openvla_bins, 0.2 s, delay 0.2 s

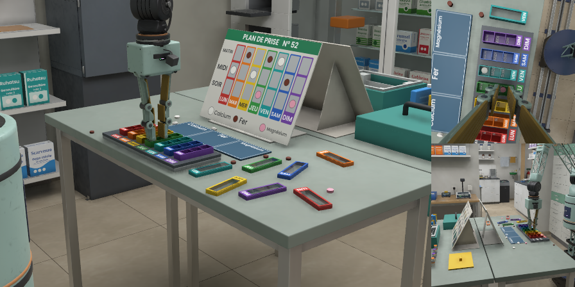R -160 -37 1738, 1 95 30, -79 19 -58, 25. Base. Camera 546, -1 -95 -30

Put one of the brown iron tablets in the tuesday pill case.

123 122 129 128 128 128 36 128 128 128
